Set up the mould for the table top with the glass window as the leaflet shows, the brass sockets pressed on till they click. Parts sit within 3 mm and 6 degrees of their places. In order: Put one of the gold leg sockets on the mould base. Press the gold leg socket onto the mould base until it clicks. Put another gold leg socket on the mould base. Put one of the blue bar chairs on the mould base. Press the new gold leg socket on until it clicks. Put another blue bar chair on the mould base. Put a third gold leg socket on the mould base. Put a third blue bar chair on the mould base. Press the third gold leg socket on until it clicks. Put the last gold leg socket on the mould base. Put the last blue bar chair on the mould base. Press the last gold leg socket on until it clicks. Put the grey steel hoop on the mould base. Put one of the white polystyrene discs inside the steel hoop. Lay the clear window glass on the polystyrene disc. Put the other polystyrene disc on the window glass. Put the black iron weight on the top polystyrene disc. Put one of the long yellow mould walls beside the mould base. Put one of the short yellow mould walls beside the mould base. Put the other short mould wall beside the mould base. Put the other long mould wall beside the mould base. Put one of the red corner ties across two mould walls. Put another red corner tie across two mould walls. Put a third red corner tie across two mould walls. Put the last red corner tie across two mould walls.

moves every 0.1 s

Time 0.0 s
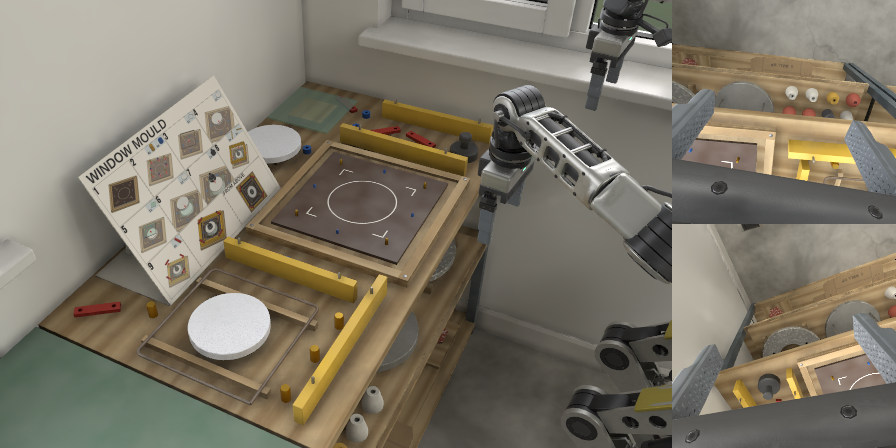C540 R622667540500600500443500418110e687633563 L565691477500600500443500418110e602650416

hold
hold
L498500499500500501500
L496500497500500503500
L494499494500499505500
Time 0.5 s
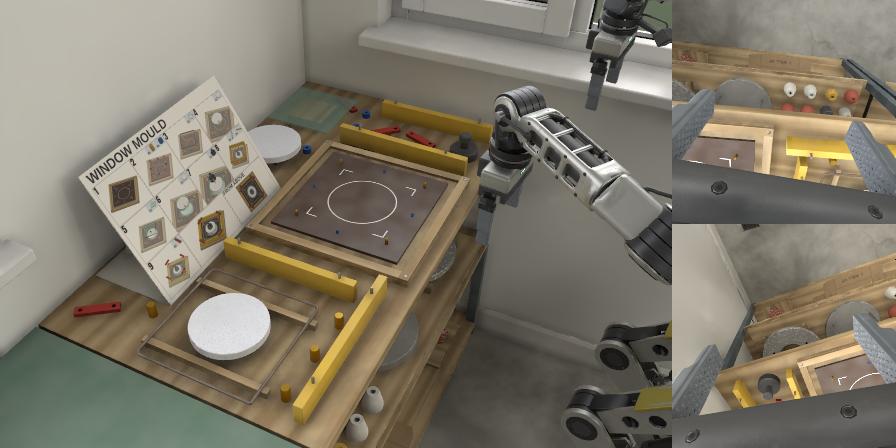C540 R622667540500600500443500418110e687633563 L564691476497600500443498418110e602650416

L492498492500499507500
L489498491500499510500
L486497490500499512500
L484495488500499513500
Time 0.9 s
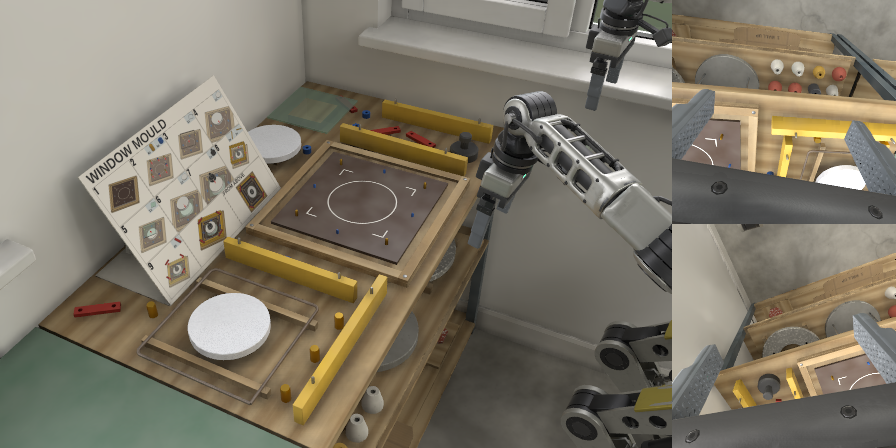C540 R622667540500600500443500418110e687633563 L558690472482598500445490417110e604651412

L482494486501500515500
L481492485501500517500
L480489485500500519500
L479487486500501521500e511507483
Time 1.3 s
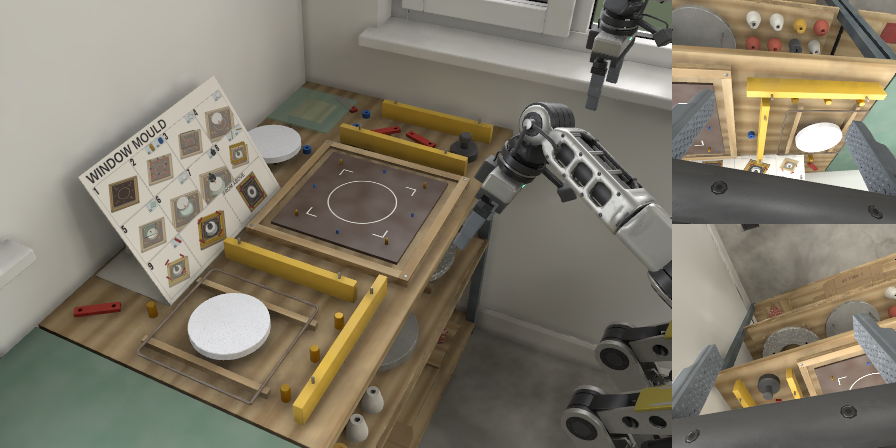C540 R622667540500600500443500418110e687633563 L550686466458591501449478417110e607655405

L479484486501502523500e512510481
L479480487501503524500e510513481
L481476489501504526500e509516481
L484472492501505527500e508518481
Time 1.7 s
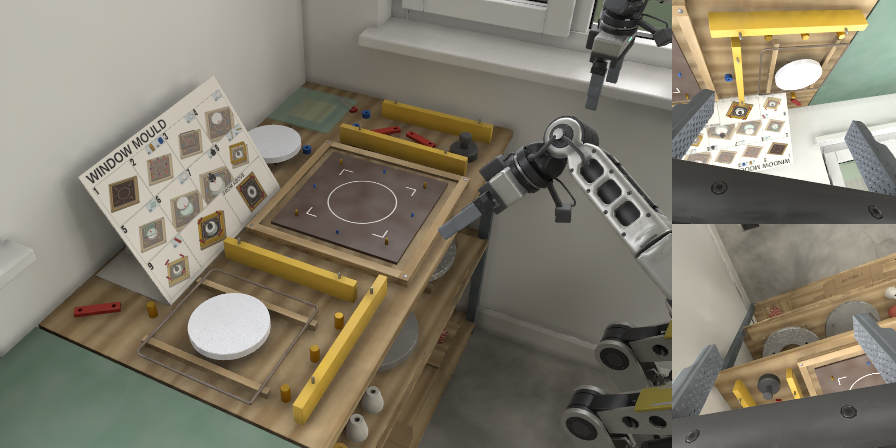C540 R622667540500600500443500418110e687633563 L541677461428569506456462419110e611660397

L487467496501506529500e507520482
L491463499501507530500e505521484
L495459503502508532500e504523484
L497456507503510533500e502525486
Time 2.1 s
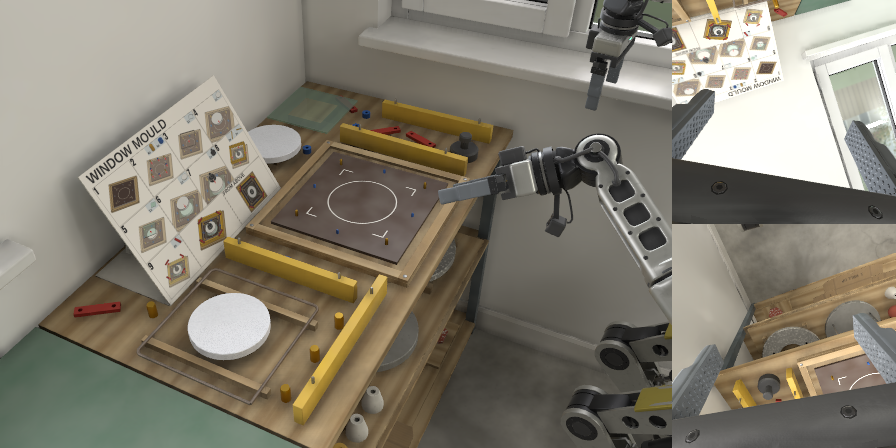C540 R622667540500600500443500418110e687633563 L538661461407531518468447421110e613669390

L497455510504512533500e500526489
L496455513504514532500e497526491
L498459516503516531500e495526493
L502465519501517530500e493525496
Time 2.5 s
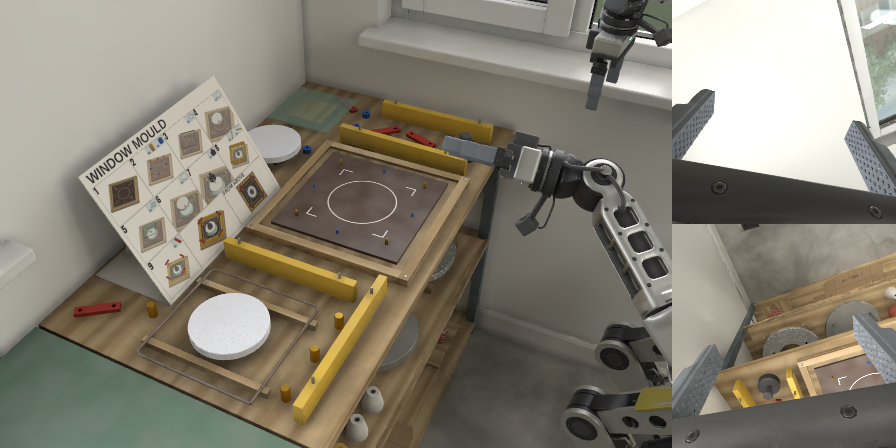C540 R622667540500600500443500418110e687633563 L537643467409486539477439424110e612679386

L509472523498518529500e491525498
L516479527494519528500e491523499
L522485529491519528500e489522502
L526490529489519529500
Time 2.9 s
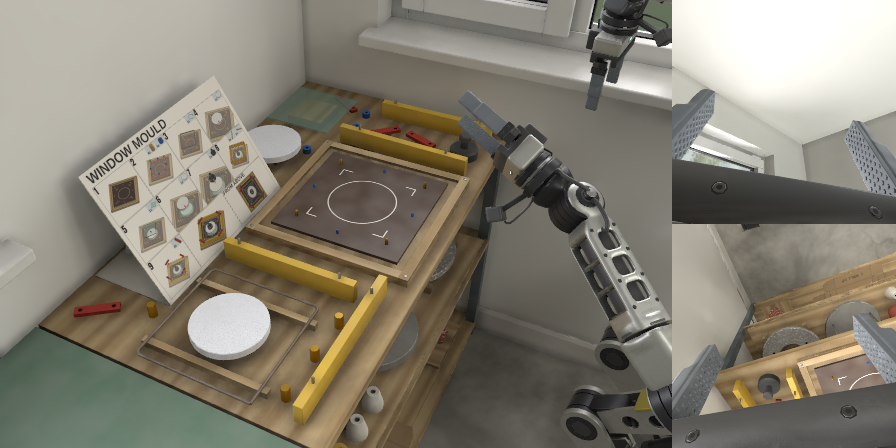C540 R622667540500600500443500418110e687633563 L545634478435457563486425435110e609689385

L529496529486518529500
L531504530483516528500
L531514531481515527500
L531523532480515526500
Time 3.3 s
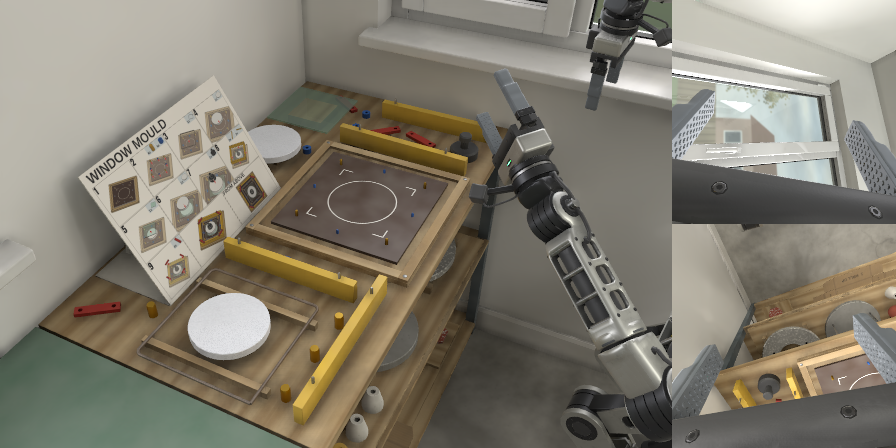C540 R622667540500600500443500418110e687633563 L558638491472457586507410457110e604696387

L529531532478515525500
L527539531475514524500e485507512
Re500498501 L523546527473512523500e486501511
Re500500501 L519550523472511522500e488497510
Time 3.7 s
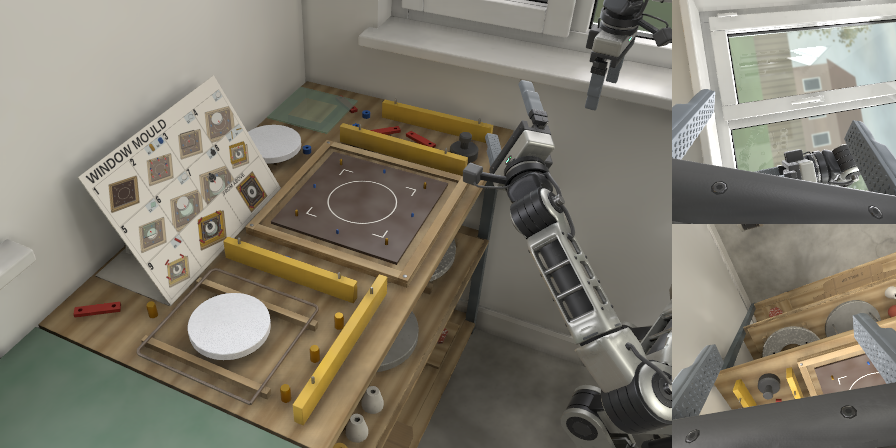C540 R622667540500600500443500418110e687633564 L569653502499483599533407484110e598698392

L515557519469511523500e487497513
Re500502500 L509562514467510522500e487494512
L502558505468507519500e490492511
L497551497470505517500e491490511
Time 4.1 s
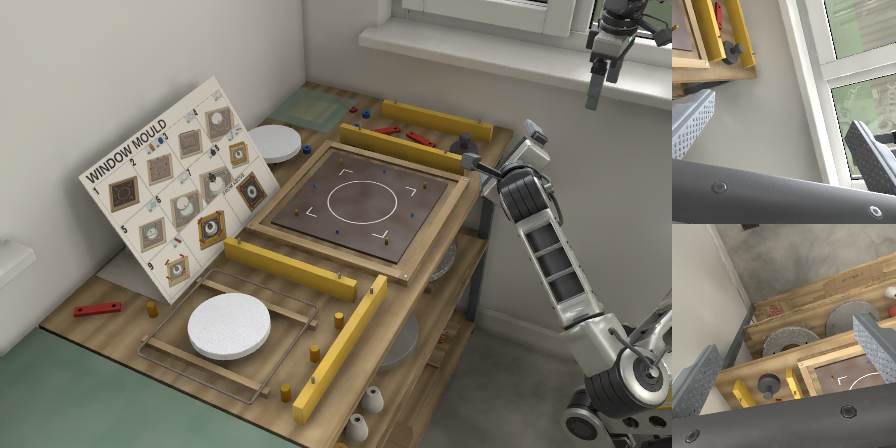C540 R622667540500600500443500418110e687633564 L572678507510530595561422518110e593696397

L491548492470504516500e492488510
L487544487471503515500e493488509
L485538482472501513500e494490508
L483532478474500512500e496488507
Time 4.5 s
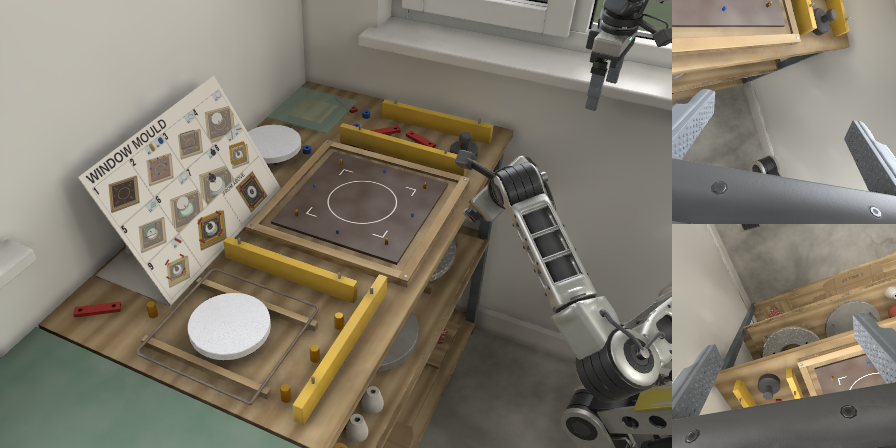C540 R622667540500600500443500418110e687633564 L566695501502567574576450542110e590691400

L482526476475499511500e497488506
L482520474477498510500e498489505
L483516474479497508500e499489504
L484511475482496507500e499490504
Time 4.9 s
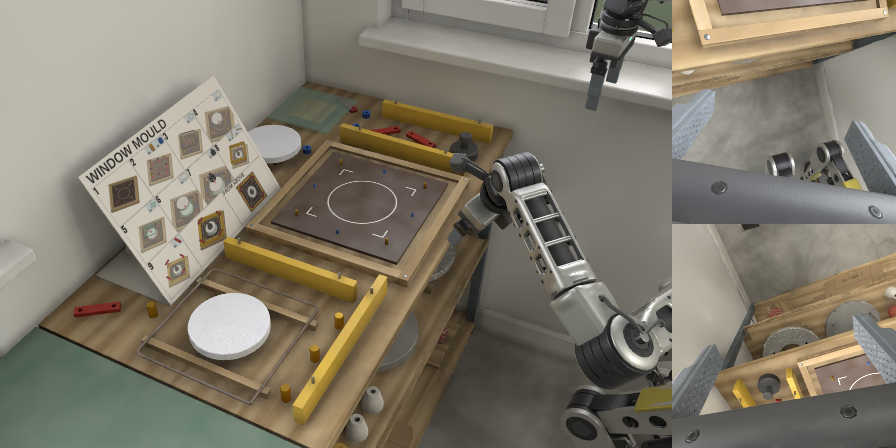C540 R622667540500600500443500418110e687634564 L558703490490586549579477557110e589687402

L486507477484496507500e499492504
L488505479486497506500e500492503
L491502482488497504500
L493501485491497503500
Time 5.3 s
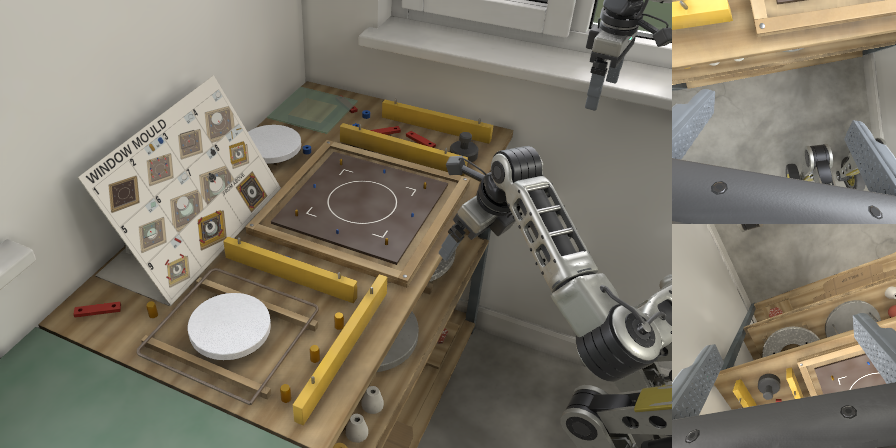C540 R622667540500600500443500418110e687633564 L553705482481593531577495563110e589683403

L495501489493498503500
L497500494496499502500
L498500498
hold
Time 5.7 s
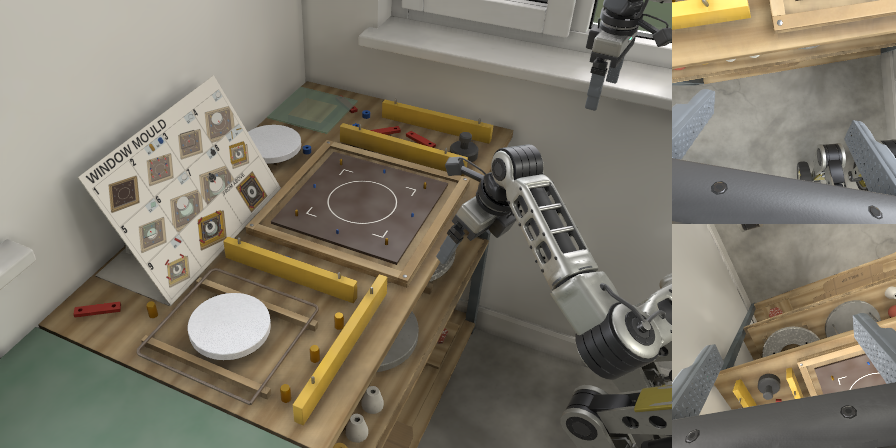C540 R622667540500600500443500418110e687633564 L552705479478594526577500564110e589683404

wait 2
B500500501
B500500507
B500500518
B500500531
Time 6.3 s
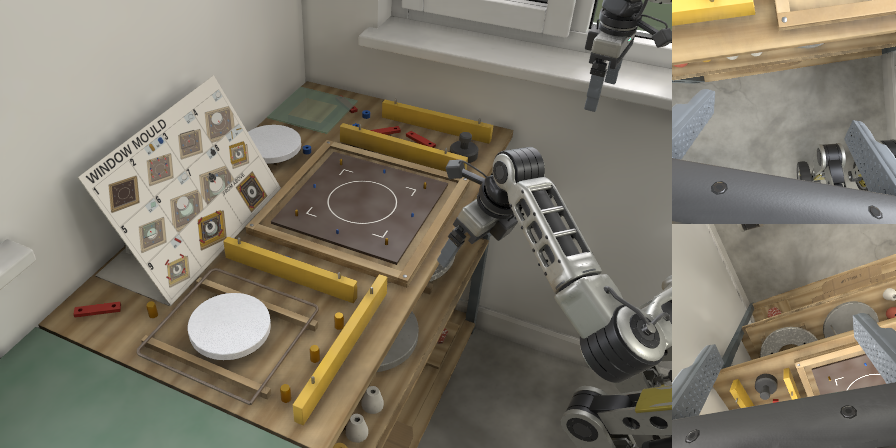C540 R621667539500600500445500417110e685633564 L552705476477594526575500566110e591683402

L501500499 B500500542
R500500499 L501500498 B500500551
B500500560
B500500567
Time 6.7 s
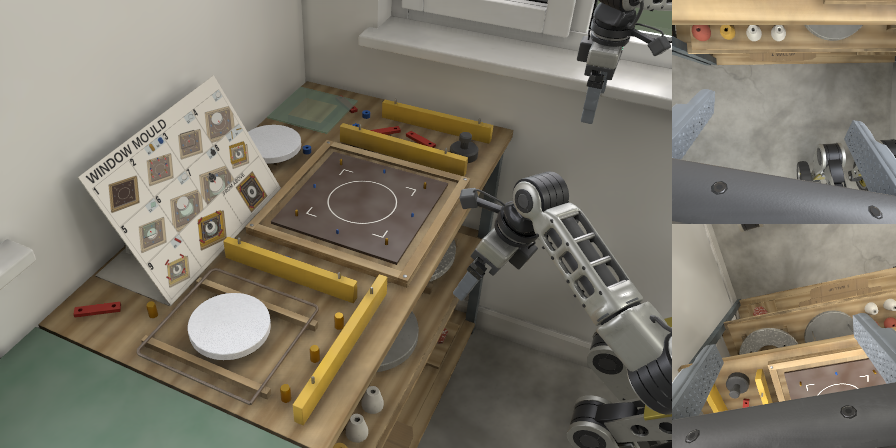C540 R614667528500600500458500409110e674633562 L555705456474594522565500576110e605683388

B500500573
B500500577
R499500499 L500500499 B500500579
B500500580
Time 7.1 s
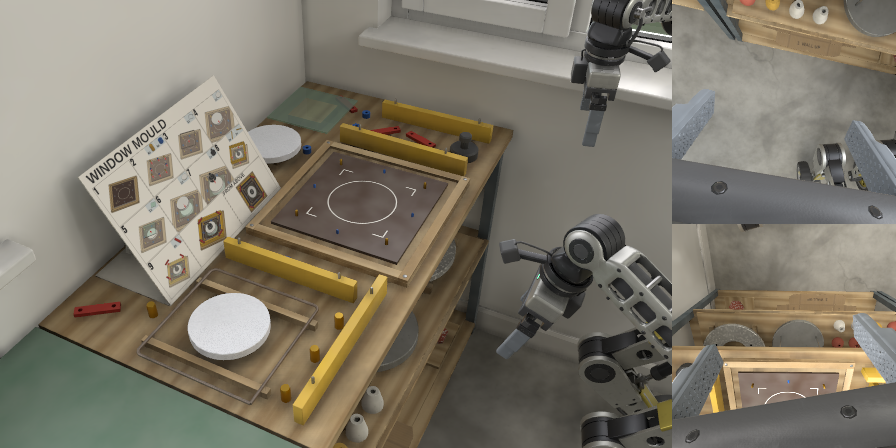C540 R606667510500600500479500402110e657633557 L566705427469594516546500589110e629683372

R500500500 B500500579
B500500575
B500500570
B500500564
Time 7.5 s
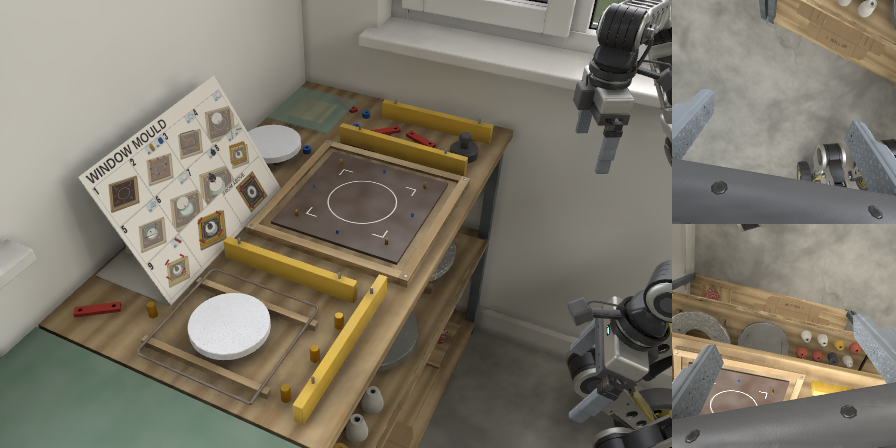C540 R603667492500600500501500400110e642634548 L582705401466594509525500597110e656683362

L500500501 B500500556
B500500547
R500500501 L499500501 B500500536
B500500525
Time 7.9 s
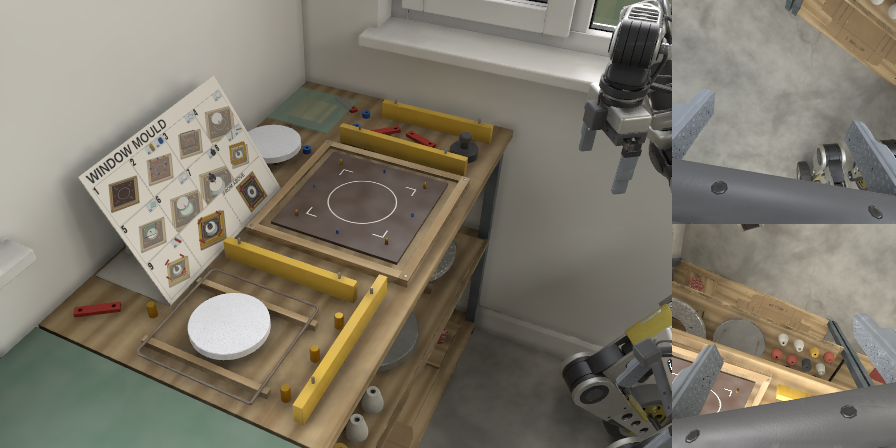C540 R603667479500600500516500401110e634634541 L596705387465594504511500599110e675683358

B500500514
R500500501 L499500501 B503500504
B511500500
B522500499
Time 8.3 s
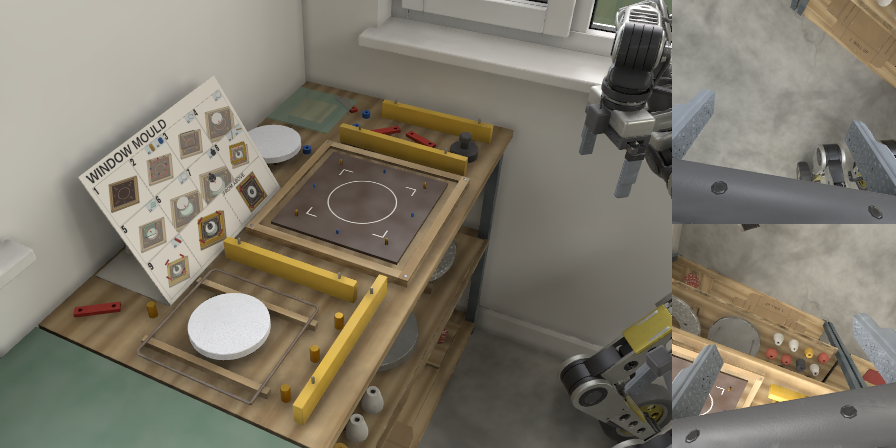C540 R602667477500600500518500402110e631633540 L596705385465594503508500600110e676683358

B534500500
B545500500
B553500500
B560500500
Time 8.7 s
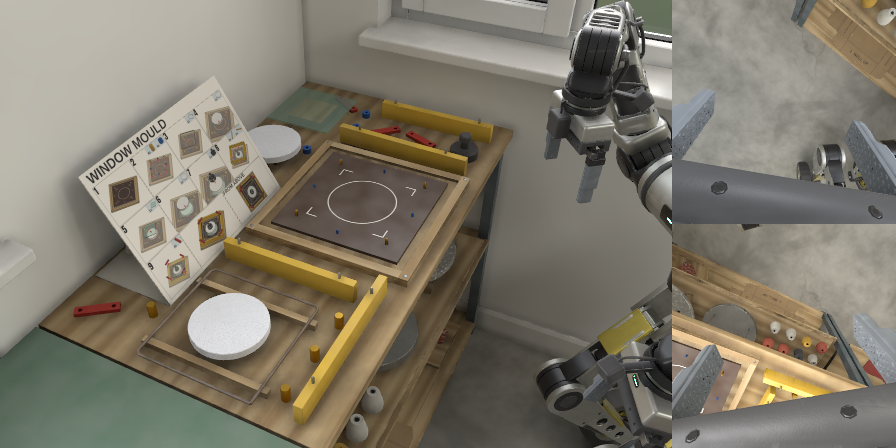C540 R585667474500600500518500402110e614633537 L579705382465594503508500600110e658683355

B565500500
B567500500
B567500500
R500500500 B565500500
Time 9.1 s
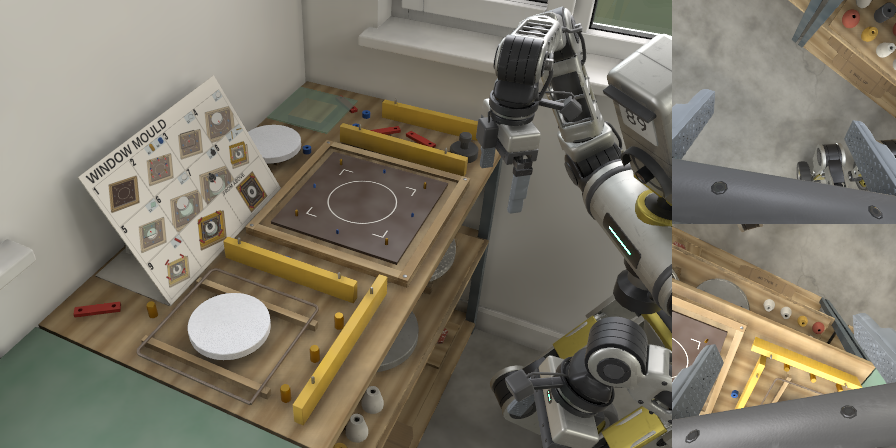C540 R557667469500600500518500402110e586633532 L551705377466594503508500600110e631683350

B561500500
B554500500
B546500500
B536500500
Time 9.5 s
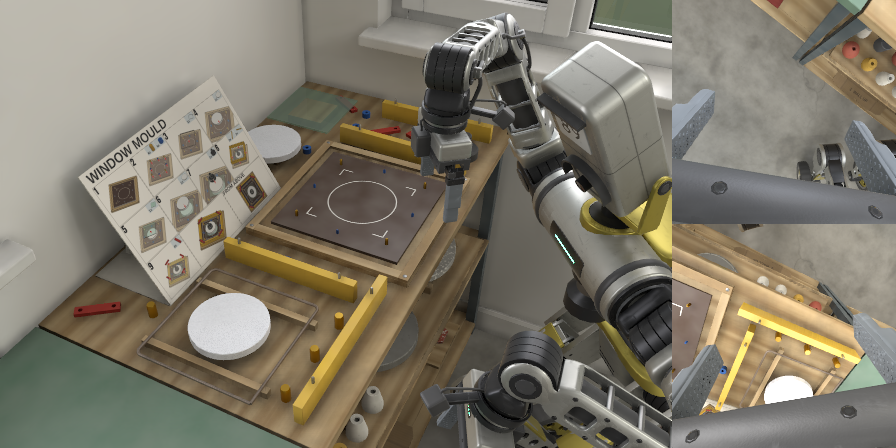C540 R533667465500600500518500402110e563634527 L527705372466594503508500600110e607683345

B525500500
B513500500
B504500495
B500500483
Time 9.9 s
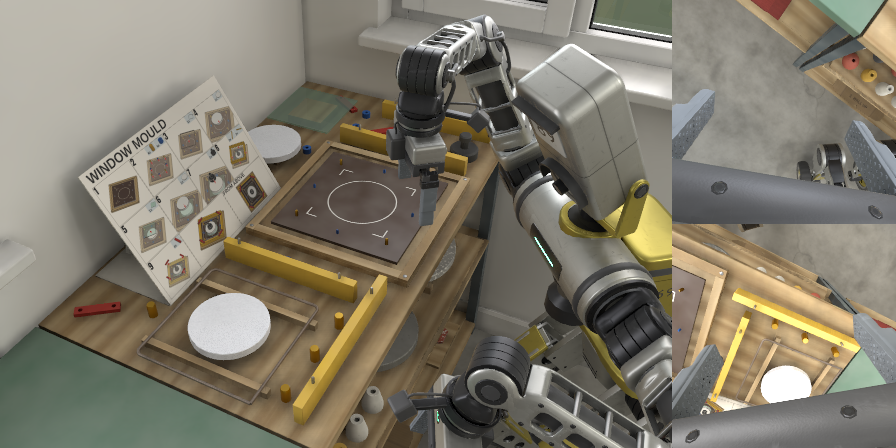C540 R526667464500600500517500402110e556634526 L520705371466594503509500600110e600683344

B499500465
R499500501 L499500501 B500500449
B500500438
R500500501 L499500501 B500500434
